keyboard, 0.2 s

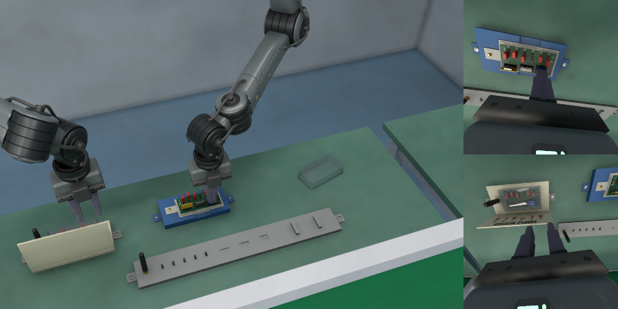R -316 810 654, 0 100 0, 91 0 42, 28. L -60 915 782, 0 100 0, 95 0 31, 0. Base. Camera 969, -1 70 71, 100 1 0

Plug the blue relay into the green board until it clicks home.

L> r13
